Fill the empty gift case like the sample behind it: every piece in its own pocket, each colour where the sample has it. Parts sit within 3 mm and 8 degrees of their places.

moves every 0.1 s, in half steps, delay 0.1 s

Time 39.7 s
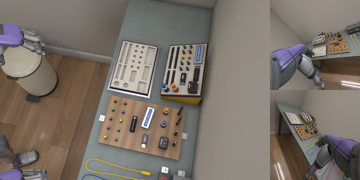C568 R420674253500600500595500530096t515488623i521606624m504606625r487607622e366670193 L415653337500600500405500470096t515512623i521394624m504394625r487393622e347638381

hold
R500510500e500508502 L500510500e503520494
R498530500499500504500e499526504 L500530500500500502500e508554485
R494564497497500508500e494548501 L500552500499500504500e515586480
R490584497497500512500e490556499 L500552500e519594478
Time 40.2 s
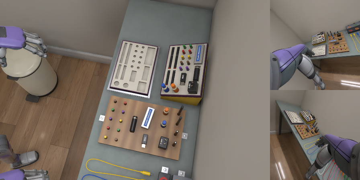C568 R419677253499600500595501530096t515488623i521606624m504606625r487607622e366672193 L415656337499600500405499470096t515512623i521394624m504394625r487393622e347642380

R488592497496500514500e488558497 L500544500e521592476
R490570497497500510500e496552499 L500526500501500496500e525578477
R494542499e502536500 L500510498e523556477
R498512500 L500498500e514526484
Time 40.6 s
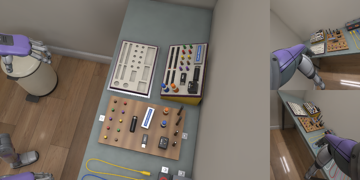C568 R417696252490599497595510530096t515488623i521606624m504606625r487607622e364683193 L415666337499600499405499470096t515512623i521394624m504394625r487393622e351661375

hold
hold
hold
R500502500
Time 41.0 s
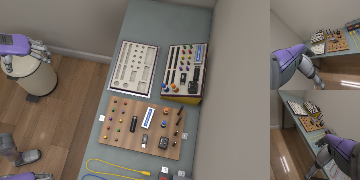C568 R417696253490599497595510530096t515488623i521606624m504606625r487607622e364685193 L415665337500600500405500470096t515512623i521394624m504394625r487393622e353664373

B504501495
B514504483
B529507465
L508504503500500500500 B542510449
B552511438
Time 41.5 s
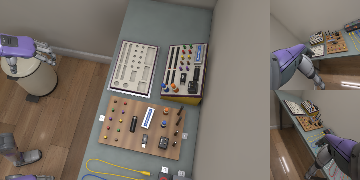C568 R420696250491600497596510526096t515488623i521606624m504606625r487607622e365685194 L421664334500600500403500474096t515512623i521394624m504394625r487393622e362664374

B559512430
B559512429
B556512431
B548511442
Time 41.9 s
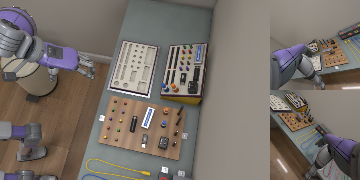C568 R435696242490599499599510507096t515488623i521606624m504606625r487607622e370685196 L453665324500600500400500493096t515512623i521394624m504394625r487393622e401664374

B537508455
B522505472
hold
hold
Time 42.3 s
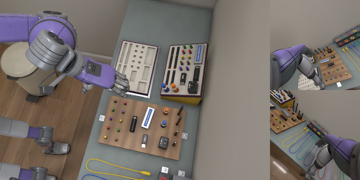C568 R446696234489599500599511494096t515488623i521606624m504606625r487607622e374685198 L475665313500600500400500507096t515512623i521394624m504394625r487393622e429664370

hold
hold
hold
hold
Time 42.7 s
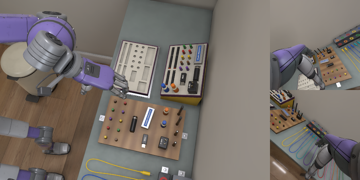C568 R444696234490599500599510493096t515488623i521606624m504606625r487607622e374685198 L473665313500600500400500507096t515512623i521394624m504394625r487393622e429664370

hold
hold
E512500
E538502
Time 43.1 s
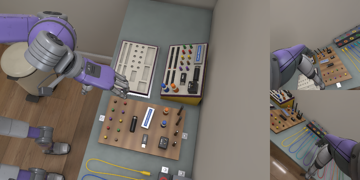C568 R444696234490599500599510493096t515488623i521606624m504606625r487607622e374685198 L473665313500600500400500507096t515512623i521394624m504394625r487393622e429664370

E573503
E604504
E621505
E619505
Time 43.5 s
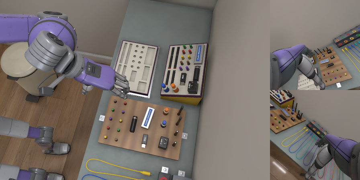C568 R445696234490599500599510493096t515488623i521606624m504606625r487607622e374685198 L473665313500600500400500507096t515512623i521394624m504394625r487393622e429664370

E598504
E562502
hold
hold
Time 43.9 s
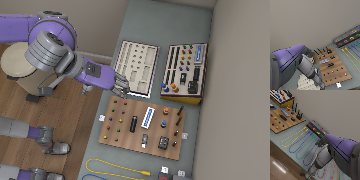C568 R445696234490599500599510493096t515488623i521606624m504606625r487607622e374685198 L473665313500600500400500507096t515512623i521394624m504394625r487393622e429664370

hold
hold
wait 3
Li499500500m500507500r500502500
Li497500500m500533494r500520501
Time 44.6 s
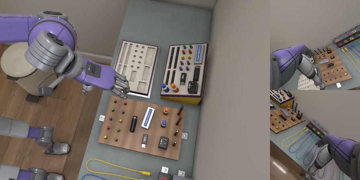C568 R445696234490599500599510493096t515488623i521606624m504606625r487607622e374685198 L473665313500600500400500507096t515512623i521394624m504394625r487393622e429664370

Li495500500m501556473r501552487
Li495500500m502552456r502563458
Lm502530460r502544447
Lm501509477r502516459
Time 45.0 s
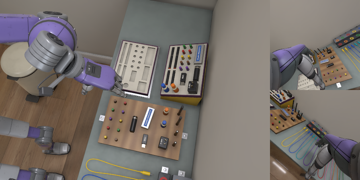C568 R445696234490599500599510493096t515488623i521606624m504606625r487607622e374685198 L473665313500600500400500507073t515512623i516395624m505452592r489454597e429664370

Lm501502492r501502484
Lm500501494r500500494
Lr500500497
Lm500500497
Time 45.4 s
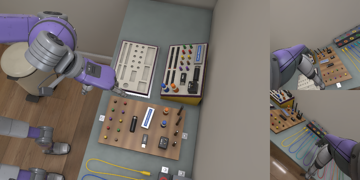C568 R445696234490599500599510493096t515488623i521606624m504606625r487607622e374685198 L473665313500600500400500507072t515512623i515395624m506457576r490460568e429664370

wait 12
Lt500498501i500506502
Lt500493502i500513502
L500498500t500488501i500516501e503490508
Lt500487501i500512500e504488511
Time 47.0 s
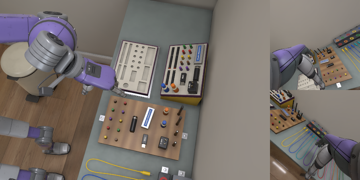C568 R445696234490599500599510493096t515488623i521606624m504606625r487607622e374685198 L473665313500600500400500507067t515510624i515400625m506457574r490460566e429664370

Lt500490500i500509500
hold
Li500505500
Lt500499498i500503500
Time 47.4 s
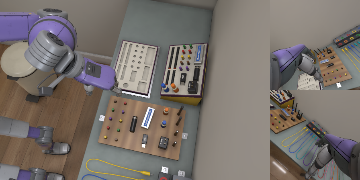C568 R445696234490599500599510493096t515488623i521606624m504606625r487607622e374685198 L473665313500600500400500507045t515496626i515415626m506457574r490460566e429663371

Lt500493499i500504499
Lt500490500i500504500
Li500510499m500500499r500500499
Lt500501500i500501500m500499500r500500499
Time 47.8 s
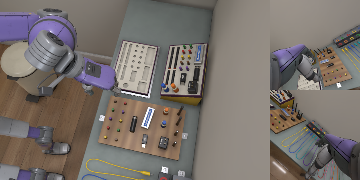C568 R445696234490599500599510493096t515488623i521606624m504606625r487607622e374685198 L473665313500600500400500507040t515492624i515419625m506457574r490460566e429663371

Lt500498500m499500500r500500499
Lm500500501r500500501
Lr500500501
hold
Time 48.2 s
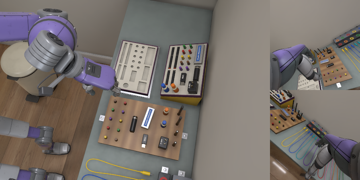C568 R445696234490599500599510493096t515488623i521606624m504606625r487607622e374685198 L473665313500600500400500507034t515488625i515421625m506456574r490460565e429663371

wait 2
L503502499502502501500
L506504496504508502500
L510508494505516503500e501504494
L513512491506524505500e501508489
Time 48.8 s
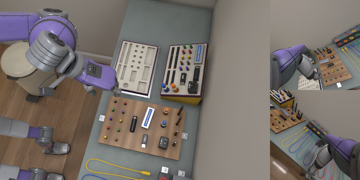C568 R445696234490599500599510493096t515488623i521606624m504606625r487607622e374685198 L474665313499600501400499509032t515486625i515421625m506456575r490460566e430662371

L518516487508530506500e502508487
L521520484508536506500e503506486
L527522482509542504500e503508486
L529526481509548504500e503510481
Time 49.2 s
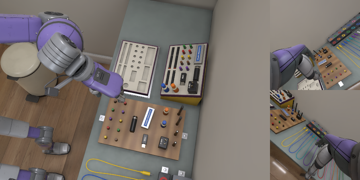C568 R445696234490599500599510493096t515488623i521606624m504606625r487607622e374685198 L477668311496600507404494529032t515486625i515421625m506456575r490460566e430664368

L535528479510552503500e504508479
L538532477509556500500e502508479
L541536476506560496500e503510477
L544540475504562493500e503512477
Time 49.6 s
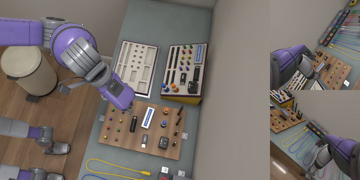C568 R445696234490599500599510493096t515488623i521606624m504606625r487607622e374685198 L484674307498599515421489560032t515486625i515421625m506456575r490460566e431665364

L545542473501562489500e502514474
L547542472498562486500e502512474
L547544472497560483500e502510474
L547544472496556480500e502510474
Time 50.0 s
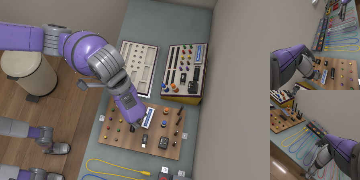C568 R445696234490599500599510493096t515488623i521606624m504606625r487607622e374685198 L494682301511598515454492588032t515486625i515421625m506456575r490460566e432668359

L547544472495554475500e500510473
L545546473494550472500e500510473
L541544476494544472500e499508475
L538542477495538473500e501508476
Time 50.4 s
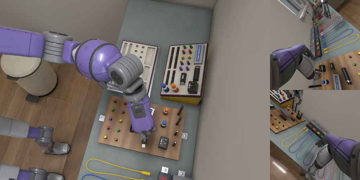C568 R445696234490599500599510493096t515488623i521606624m504606625r487607622e374685198 L505691295530595504489499599032t515486625i515421625m506456575r490460566e432669353

L537540478495534471500e500508478
L534536481496528471500e498506481
L529534483497524474500e498506481
L524530487498520477500e499504484
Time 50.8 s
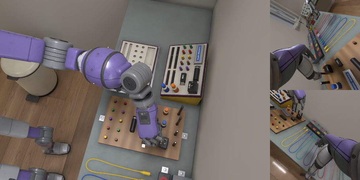C568 R445696234490599500599510493096t515488623i521606624m504606625r487607622e374685198 L513699290546588491514502599032t515486625i515421625m506456575r490460566e432671349

L519526489498516481500
L515520492499512484500
L512516495499508488500
L506510496499504493500
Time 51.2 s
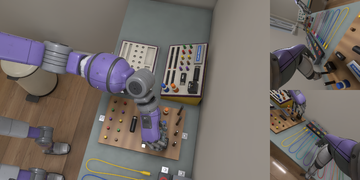C568 R445696234490599500599510493096t515488623i521606624m504606625r487607622e374685198 L517704288556582485525501597032t515486625i515421625m506456575r490460566e432671346

hold
hold
L500500500
hold
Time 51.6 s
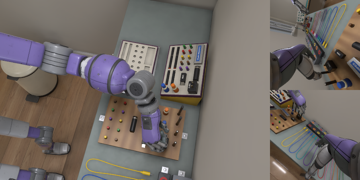C568 R445696234490599500599510493096t515488623i521606624m504606625r487607622e374685198 L519706287559579483527500596032t515486625i515421625m506456575r490460566e432671345

hold
L500516500
L500536500
L500542500
L500530500
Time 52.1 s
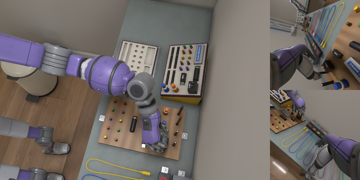C568 R445696234490599500599510493096t515488623i521606624m504606625r487607622e374685198 L519710287559579483527500596032t515486625i515421625m506456575r490460566e432672345

L499516502
hold
hold
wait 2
L502524501501502498500
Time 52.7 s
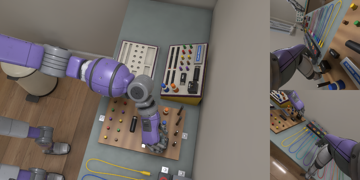C568 R445696234490599500599510493096t515488623i521606624m504606625r487607622e374685198 L518713287559579483527500596032t515486625i515421625m506456575r490460566e431673344

L504546502
L503550504
L502534501
L499520502
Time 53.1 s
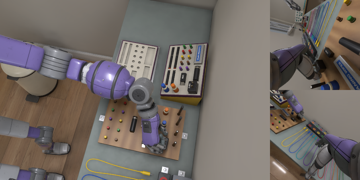C568 R445696234490599500599510493096t515488623i521606624m504606625r487607622e374685198 L519719288559579483528500596032t515486625i515421625m506456575r490460566e431673342

hold
hold
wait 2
Lt500495500i500505500
L502502501
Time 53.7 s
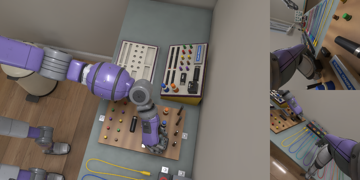C568 R445696234490599500599510493096t515488623i521606624m504606625r487607622e374685198 L519723288559579483528500596032t515486625i515421625m506456575r490460566e431673341

hold
Lt500496500i500505500
Lt500496500
L498498499t500496500i500504500
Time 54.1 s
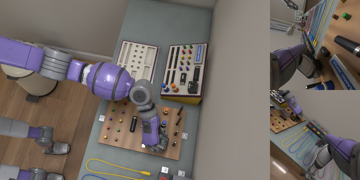C568 R445696234490599500599510493096t515488623i521606624m504606625r487607622e374685198 L519723288559579483528500596024t515481625i515427625m506456575r490460566e432673341

L498490499i500502500m500500499
L499478502t500492498i500507498m500500497r500500498
L496454512501498498500t500487497i501513497r500500497
L491436527503498495500t501487497i502514497m500500497
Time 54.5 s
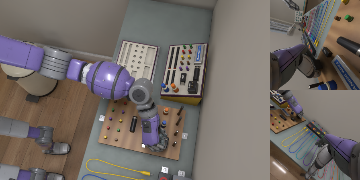C568 R445696234490599500599510493096t515488623i521606624m504606625r487607622e374685198 L519720288560579483528499596022t515479624i515428625m506456573r490460565e431673342

L480432553504498493500t501486497i502514497m500500497r500500497
L473440576504498491500m500500497r500500497
L468454596504498488500i501514497m500500497
L465470601504498488500m500500497r500500497
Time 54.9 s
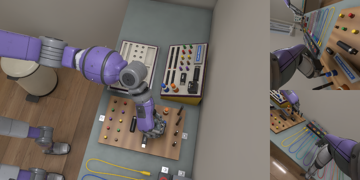C568 R445696234490599501599510493096t515488623i521606624m504606625r487607622e374685198 L516708298563576486526496596021t515478624i516428625m506456570r490460562e427675353

L465486603504500491500
L464494605504498491500m500500497r500499497
L465506607504498491500
L464518605505498489500m500500497r500499498
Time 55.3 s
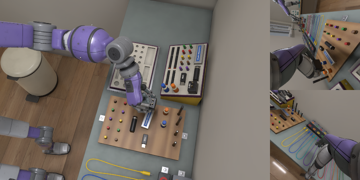C568 R445696234490599501599510493096t515488623i521606624m504606625r487607622e374685198 L507703322570571490524490597021t515478624i515428625m506456566r490459558e416676370

L467534598505498489500e437504547
L470548588504498491500m500499498r500499498e439508532
L477562564504498493500
L488560538503498495500
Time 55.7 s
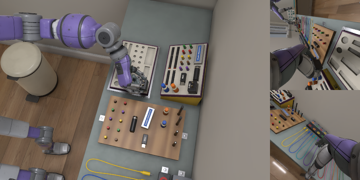C568 R445696234490599501599510493096t515488623i521606624m504606625r487607622e374685198 L501709339574567492523486596021t515478624i515428625m506456564r490458557e402677380

L495548515
L497528505501500498500
L500512500
hold
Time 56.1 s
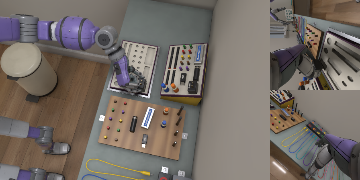C568 R445696234490599500599510493096t515488623i521606624m504606625r487607622e374685198 L499719344576565493522484596021t515478624i515428625m506455563r490458556e398679380

hold
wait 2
L501508503
L500516504499500497500
L496514500
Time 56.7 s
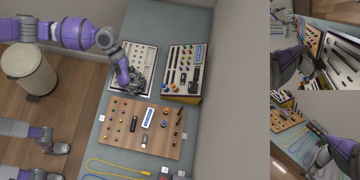C568 R445696234490599500599510493096t515488623i521606624m504606625r487607622e374685198 L499720344576565494522484596021t515478624i515428625m506455563r490458556e398679379

L493506496500498500500
L498500495503498513500
L504500496504496524500
L512500499499496529500
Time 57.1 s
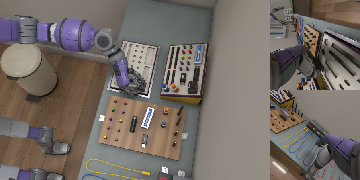C568 R444696234490599500599510493096t515488623i521606624m504606625r487607622e374685198 L499722344575566494521484596021t515478624i515428625m506455563r490458556e398679379

L510504503491496527500
L506504505480498517500
L504502506475500510500
L502502505482500505500
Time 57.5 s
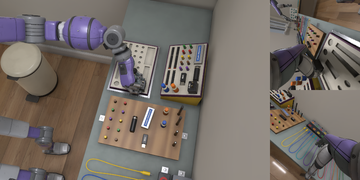C568 R445696234490599500599510493096t515488623i521606624m504606625r487607622e374685198 L500723344563577493521491597021t515478624i515428625m506455563r490458556e406677378

hold
hold
hold
hold
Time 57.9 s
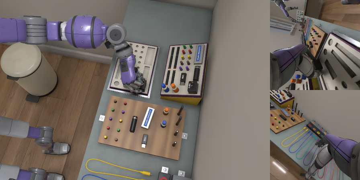C568 R445696234490599500599510493096t515488623i521606624m504606625r487607622e374685198 L500723345561578485521502598021t515478624i515428625m506455563r490458556e407677377

hold
hold
L499500502
hold
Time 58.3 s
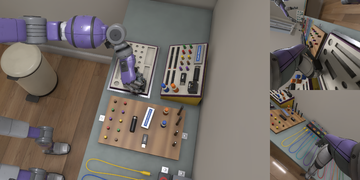C568 R445696234490599500599510493096t515488623i521606624m504606625r487607622e374685198 L500723345561578486521502598021t515478624i515428625m506455563r490458556e407677377

hold
hold
L500502500t500493499i501507499
Lt500499500i500501500
L500502500t500501500i500499500
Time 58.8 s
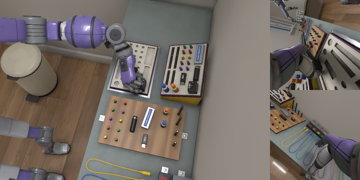C568 R445696234490599500599510493096t515488623i521606624m504606625r487607622e374685198 L500723345561578486521502598021t515478624i515428625m506455563r490458556e407677377

Lt500502500i500498500
Lt500502500i500498500
L500498500t500503500i500498500
L500488500t500507500i500494500m500501504r500501504
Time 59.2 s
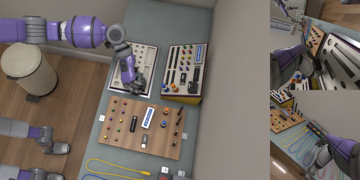C568 R445696234490599500599510493096t515488623i521606624m504606625r487607622e374685198 L500723345561578486521502598025t515481624i515425625m506455563r490458556e407677377

L500476500m500502507r500502506
L500468496500490504500m500502508r500502508
L503466490502480510500m500500506
L504470482502472514500m500499504r500500504
